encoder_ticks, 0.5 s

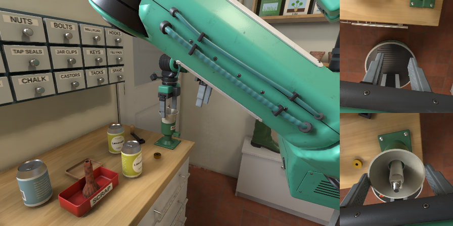R joints 107 35 -98 103 -77 89 -110, 565 -129 157, 0 0 -100, -6 -100 0, 90. L joints 123 16 -91 117 -67 84 -89, 395 -31 251, 16 -2 -99, -16 -99 0, 42. Torso joints 577. Camera 257 563 412, 38 -87 -33, -91 -41 3
3260,2442,936,3215,1177,3057,799,90,3447,2230,1017,3378,1283,3003,1032,42,577

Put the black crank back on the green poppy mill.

3272,2440,946,3206,1191,3073,801,110,3447,2231,1017,3378,1283,3003,1033,42,577
